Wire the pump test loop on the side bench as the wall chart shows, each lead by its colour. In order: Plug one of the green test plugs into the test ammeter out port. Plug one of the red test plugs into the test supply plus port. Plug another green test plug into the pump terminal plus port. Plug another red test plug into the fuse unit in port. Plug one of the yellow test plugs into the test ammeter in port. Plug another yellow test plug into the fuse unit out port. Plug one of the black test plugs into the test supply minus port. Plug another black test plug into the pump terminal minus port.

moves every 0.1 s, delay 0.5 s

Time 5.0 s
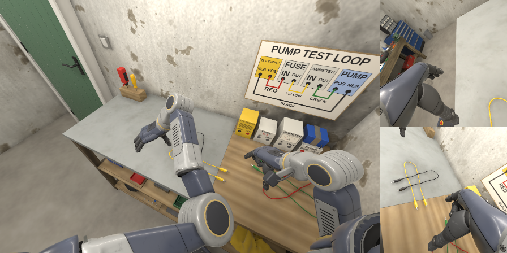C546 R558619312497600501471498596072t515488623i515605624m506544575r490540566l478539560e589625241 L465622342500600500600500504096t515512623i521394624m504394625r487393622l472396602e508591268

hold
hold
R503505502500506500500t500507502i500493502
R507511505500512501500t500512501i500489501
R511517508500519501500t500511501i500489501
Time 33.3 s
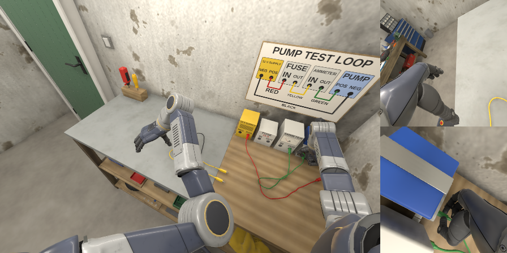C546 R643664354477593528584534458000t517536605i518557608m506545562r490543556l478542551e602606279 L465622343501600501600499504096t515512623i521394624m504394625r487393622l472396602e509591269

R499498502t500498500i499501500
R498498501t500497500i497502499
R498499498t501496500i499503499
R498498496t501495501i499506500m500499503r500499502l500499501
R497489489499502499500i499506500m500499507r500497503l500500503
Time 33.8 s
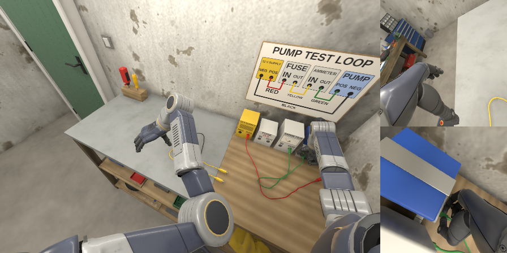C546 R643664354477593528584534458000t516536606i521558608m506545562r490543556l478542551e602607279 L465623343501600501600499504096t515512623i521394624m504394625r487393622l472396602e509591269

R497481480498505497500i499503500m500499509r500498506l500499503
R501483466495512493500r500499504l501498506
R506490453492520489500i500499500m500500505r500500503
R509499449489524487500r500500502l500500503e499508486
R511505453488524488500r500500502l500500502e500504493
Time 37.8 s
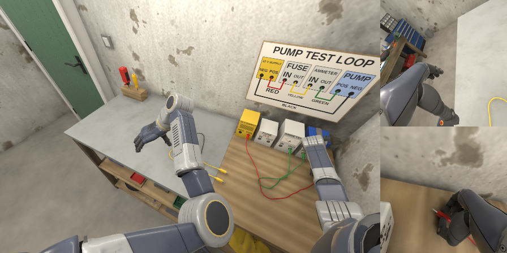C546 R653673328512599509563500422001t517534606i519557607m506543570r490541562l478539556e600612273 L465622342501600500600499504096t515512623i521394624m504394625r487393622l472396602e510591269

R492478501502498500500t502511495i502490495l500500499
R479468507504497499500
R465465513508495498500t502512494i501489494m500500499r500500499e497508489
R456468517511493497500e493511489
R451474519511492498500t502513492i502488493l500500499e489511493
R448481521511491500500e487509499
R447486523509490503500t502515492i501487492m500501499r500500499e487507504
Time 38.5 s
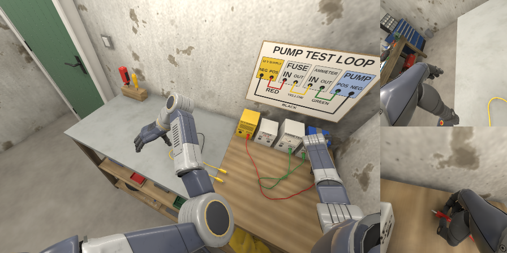C546 R650667328511599511565501424001t517534606i519556608m506543569r490541561l478540555e599614270 L465622342500600500600500504096t515512623i521394624m504394625r487393622l472396602e509591268

R446493524506490505500t503515491i497487491e489504510
R446499524504490508500e490501514
R448506524500489510500t504516490i500486490m500500499l500501499e490498518
R450512525497488511500e490496522
R453517526496488511500t504518489i503485490m500500499r500501499e491494525
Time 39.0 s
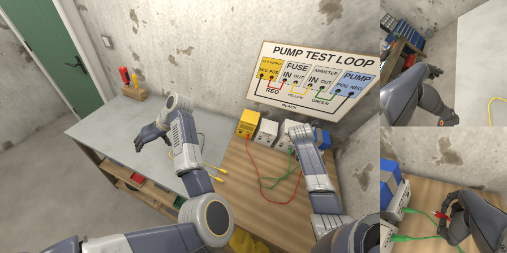C546 R626653340511594532575514435000t516534606i525555608m506543568r490541560l478540554e594619267 L465623342501600500600499504096t515512623i521394624m504394625r487393622l472396602e509591268

R459519526496489511500e491492525
R474519521497492508500t504519488i504484489m500500499e492492520
R488517515499496504500
R496510507
Rt504520487i504483488m500500499r499500499l501500499
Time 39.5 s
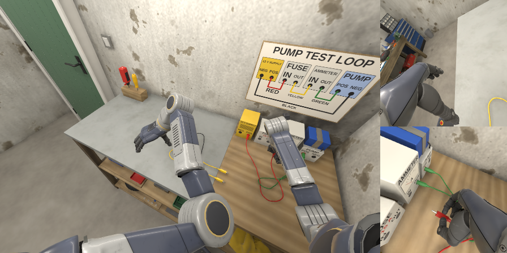C546 R600655352491594534582526450001t517534606i519556608m506544566r490541559l478541553e589619274 L465623342501600500600499504096t515512623i521394624m504394625r487393622l472396602e509591268

R500499499
R500499499500500500500t504522486i504482487
hold
R500499500t504522484i504481486m500501499r500501499
R504499506500499500500
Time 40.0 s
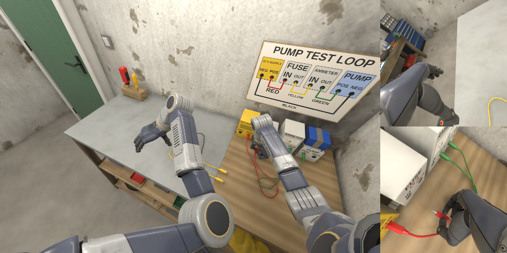C546 R587664362476593528584534458001t517534607i519556608m506544565r490542558l478541553e585616283 L465622342501600500600499504096t515512623i521394624m504394625r487393622l472396602e510591268

R508498513500498500500t504523483i504480485l500501499
R511498518500497500500
R511498520
R510498518501498500500
R507498515
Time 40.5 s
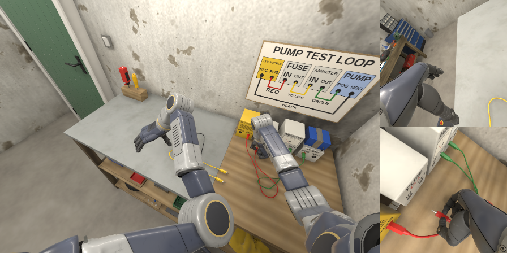C546 R588664364476593527585534459001t518535606i519556608m506545564r490543557l479541552e585615284 L465622342501600500600499504096t515512623i521394624m504394625r487393622l472396602e510591268

R504498509
R502498505500500500500
R502499503
R501499503
R501499503
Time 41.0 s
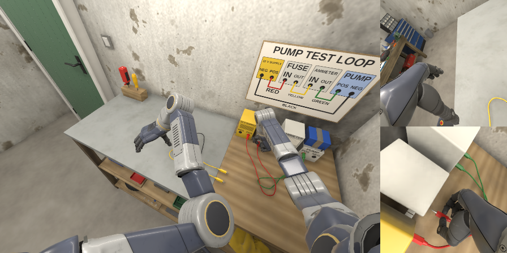C546 R594664373475593526586534462001t518535607i519556608m506545563r490543557l478542551e585608292 L465622342501600500600499504096t515512623i521394624m504394625r487393622l472396602e509591268

R501499504
hold
hold
hold
R501499502
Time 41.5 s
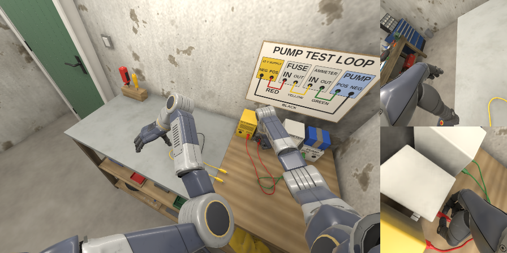C546 R595664376474593526586534462001t518535606i519556608m506545563r490543557l478542551e585606294 L465622342501600501600499504096t515512623i521394624m504394625r487393622l472396602e510591268

R502499504
R502498506
R502497508
R503497509
R503497510
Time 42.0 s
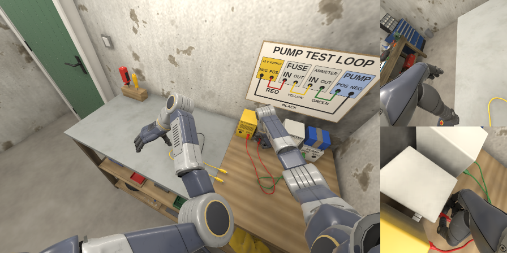C546 R595664377474593526586534462001t518535606i519557608m506545563r490543557l478542551e584605296 L465622342501600501600499504096t515512623i521394624m504394625r487393622l472396602e510591268

hold
Rt504522485i505479483m500500499r500500499
hold
hold
R501498504t502512493i502488492
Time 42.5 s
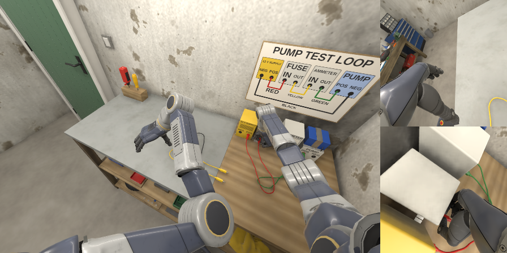C546 R596664379474593525586534461000t517536606i519557608m506545563r490543557l478542551e583603298 L465622343501600501600499504096t515512623i521394624m504394625r487393622l472396602e510591269

R500498502t501500500i500499500m500500501r500500501
R500498501t500498500i498501500
R500498501t500497500i495502499
R498499498t500496500i498504499
R497497495500500500500t500494500i498507499m500499502r500499502l500499501
R498488490500501499500t501496500i499507499m500499505r500500503l501498505
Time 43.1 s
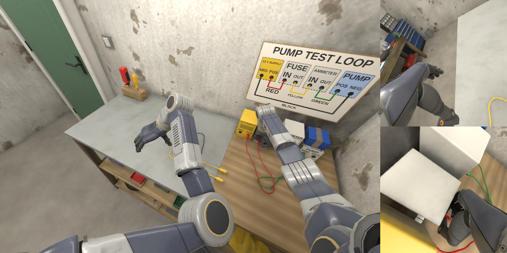C546 R596664379475593526586534461001t516536606i521557609m507545563r490543556l478542551e584603298 L465622343501600501600499504096t515512623i521394624m504394625r487393622l472396602e510591269

R500478484501503498500t501499500i499503500m500500506r500498505l500499503e511504489
R509473472502510495500m500500506r500500504l501498503
R520474460503517492500m500499505r500500503l501498503
R529480454502522490500m500499504r500500502
R535488453501525489500r500500502l500500502
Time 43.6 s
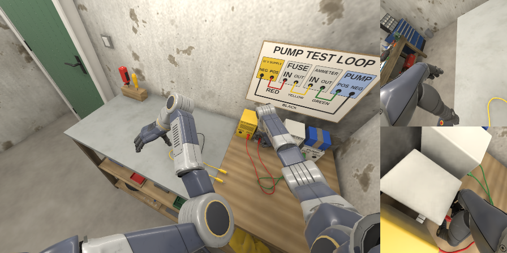C546 R596663378475593526586534462010t516529606i518563608m506545565r490542558l478541552e584605295 L465622342501600500600499504096t515512623i521394624m504394625r487393622l472396602e510591268

R537496454498526490500l500500502
R538501454494525492500m500500501r500500502e509504486
R540505455491524496500r500499501l500500501e511499490
R541508456490523499500r500499501e510496494
R539510457489522502500e514490497
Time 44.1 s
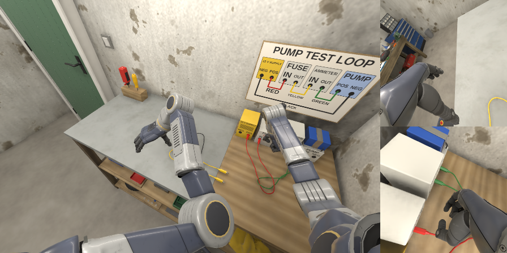C546 R606651360495594534576525441010t517529606i517565608m507543573r490541563l479538557e591613282 L465623342501600500600499504096t515512623i521394624m504394625r487393622l472396602e509591268

R536510460489521503500e523481497
R529509467491517504500e520481500
R520506477494512504500e511488502
R509503488497506502500
hold
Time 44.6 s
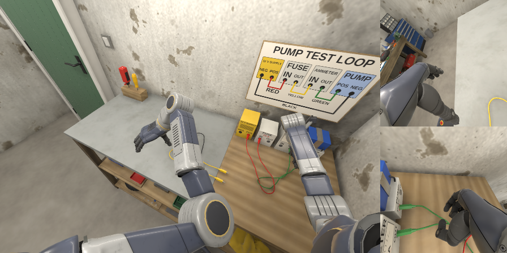C546 R629653336516597518544509411010t517530606i517565608m507543574r490541566l478538559e597612276 L465622342501600500600499504096t515512623i521394624m504394625r487393622l472396602e509591268

hold
hold
hold
B501505500
B503513500
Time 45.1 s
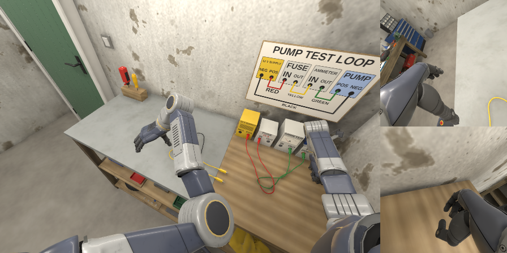C546 R640657323513599503522500403010t517530606i517565608m507543574r490541566l478539559e602607276 L465622342500600500600499504096t515512623i521394624m504394625r487393622l472396602e509591268

B505523500
B506531500
B508540500
B510547500
B511554500
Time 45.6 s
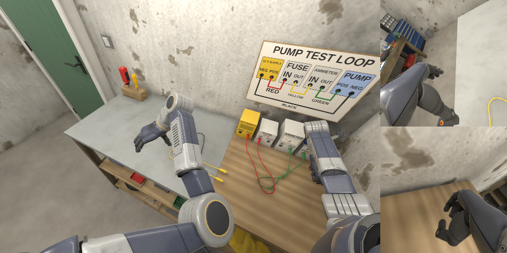C546 R640658323513599503522500403010t517530606i517565608m507543574r490541566l478539559e600607276 L465622342500600501600500504096t515512623i521394624m504394625r487393622l472396602e507591269

B512559500
B513563500
B514565500
B514567500
B514567499
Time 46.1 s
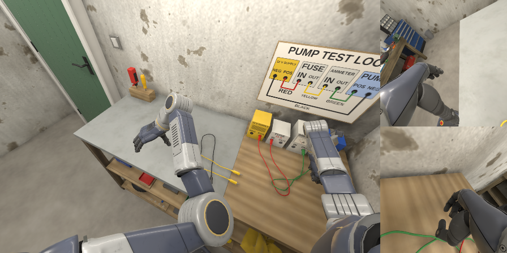C546 R639657323513599503523500403010t517530606i517565608m507543574r490541566l478539559e602607276 L464622342501600500600499504096t515512623i521394624m504394625r487393622l472396602e508591269

R500499498 B514566499
B513564500
B512560500
B512555500
B511549500
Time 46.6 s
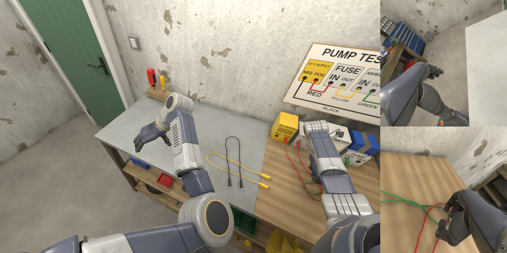C546 R640657323513599503522500403010t517530606i517565608m507543574r490541566l478539559e602607276 L465622342501600500600499504096t515512623i521394624m504394625r487393622l472396602e509591268

B509542500
B507533500
B505525500
B503516500
B501507500
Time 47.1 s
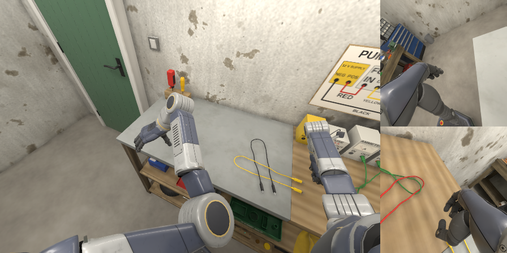C546 R641657323514599503522500403010t517530606i517565608m507543574r490541566l478539559e601607276 L466622342501600501600499504096t515512623i521394624m504394625r487393622l472396602e508590269

hold
hold
hold
hold
hold
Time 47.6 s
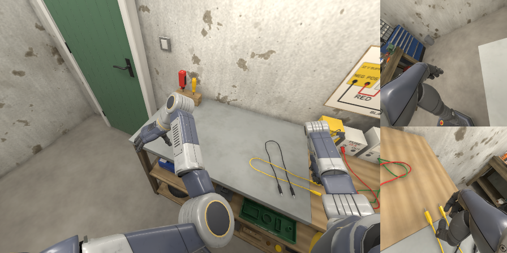C546 R641657323514599503522500403010t517530606i517565608m507543574r490541566l478539559e604607275 L466622342501600500600499504096t515512623i521394624m504394625r487393622l472396602e511590268

hold
hold
hold
hold
R503507500t500496500i500503499
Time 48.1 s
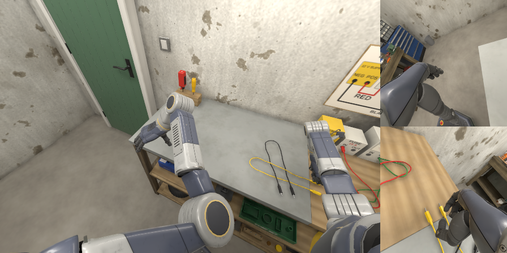C546 R640657323513599503522500403010t517530606i517565608m507543574r490541566l478539559e602607276 L465622342500600500600500504096t515512623i521394624m504394625r487393622l472396602e509591268

R507516501500501500500t500495500i500504499
R510524501i500504500
R511527502
R509524501
R505517500501500499500
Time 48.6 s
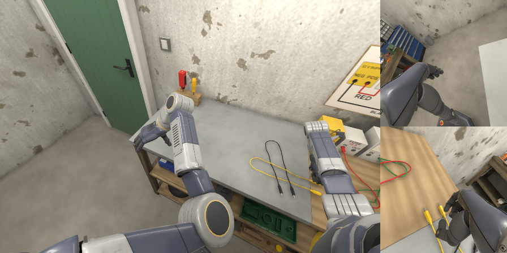C546 R640657323513599503522500403010t517530606i517565608m507543574r490541566l478539559e602607276 L465622342500600500600500504096t515512623i521394624m504394625r487393622l472396602e509591268

R501509499
hold
hold
Rt500504500i500496500
Rt500505500i500495500
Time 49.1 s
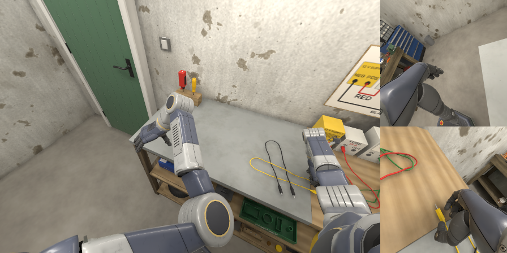C546 R646671324513599502522499402017t517525606i517569608m507543574r490541566l478539559e600605282 L465622342501600500600499504096t515512623i521394624m504394625r487393622l472396602e509591268

Ri500495500
Ri500495500
Rt500501500i500495500
Rt500501500i500495500
Rt500503500i500495500
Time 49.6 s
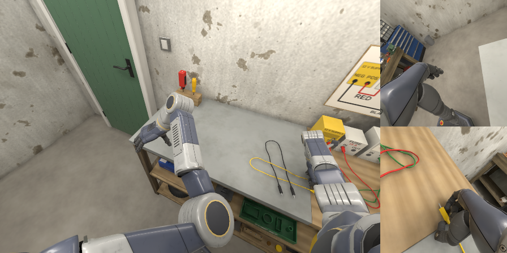C546 R646673324514599503521500402013t517527606i517566608m507543574r490541566l478539559e600605282 L465622342501600500600499504096t515512623i521394624m504394625r487393622l472396602e509591268

Rt501503499i501496498
Rt501512494i502489493m500500497r500500498l501501498
Rt502520489i504482487r500500497
Rt502517491i503486491m500500497l501501497
Rt503519490i504483490m500500497r500500497
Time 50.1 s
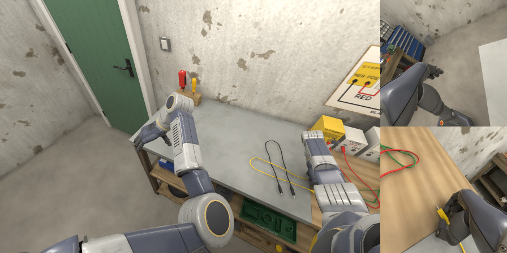C546 R646672324514599503521500402007t517530606i518560608m507543574r490541566l478539559e600605282 L465622342501600500600499504096t515512623i521394624m504394625r487393622l472396602e509591268

Rt503519489m500500497r500500497l500500498
Rt503520488i504481489m500500497l500500498
Rt503520487i504481488m500500497r500500497l500500498
R499498499t503521486i504481487m500500497l500501498
R500488499500497500500
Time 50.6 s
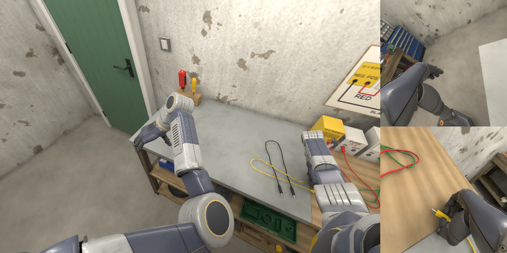C546 R646672324514599503521500402001t518534606i519557606m507543570r490541563l479540556e600605282 L465622342501600500600499504096t515512623i521394624m504394625r487393622l472396602e509591268

R502476499500492500500t503522484i504480486m500500497r500501498l500501498
R506474499499482500500
R510478500499473499500e512504476
R511484500499468499500m500501499r500501498l500501499e512504472
R511490500498467499500e509505471
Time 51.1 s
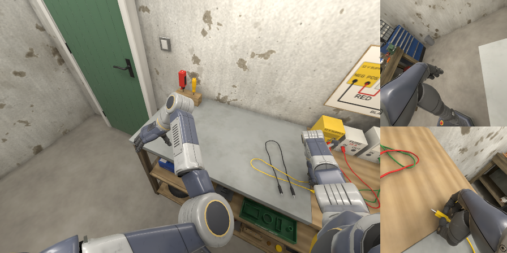C546 R646670325514599503523500403000t518535607i519557607m507544566r490541559l479540553e600605281 L465622342500600500600499504096t515512623i521394624m504394625r487393622l472396602e509591268

R511493501499468499500e507505472
R511495501499470499500e506505472
R508495501499475499500e505503477
R505496500500482499500e503502484
R502498499500491499500
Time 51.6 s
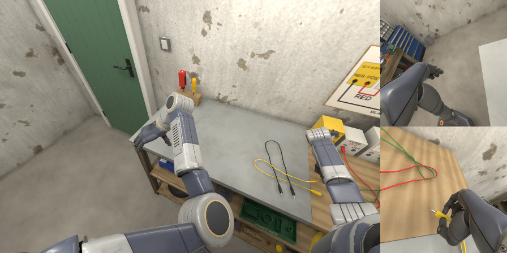C546 R652661325512599508566498425000t517535607i519557608m507544563r490542556l478542551e606608267 L465622342501600500600499504096t515512623i521394624m504394625r487393622l472396602e509591268

R500499499
hold
hold
hold
B500495500
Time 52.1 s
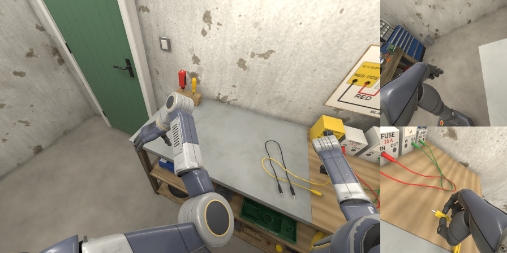C546 R656659327509599511590496456000t517535607i519557608m507544563r490542556l478542551e608610256 L465622342501600500600499504096t515512623i521394624m504394625r487393622l472396602e509590269

B501485500
B502474500
B502465500
B502457500
B503451500
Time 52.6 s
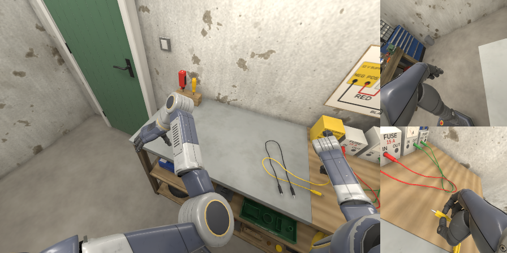C546 R656658327510599511590496456000t517535607i519557608m507544563r490542556l478542551e609610256 L465622342501600500600499504096t515512623i521394624m504394625r487393622l472396602e510591268

B503447500
B503445500
B503445500
B504448500
B503452500
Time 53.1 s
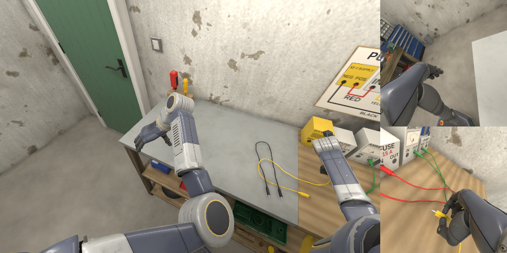C546 R656659327510599511590496456000t517535607i519557608m507544563r490542556l478542551e606610256 L466622342501600500600499504096t515512623i521394624m504394625r487393622l472396602e507590268

B502458500
B502466500
B502476500
B501486500
hold
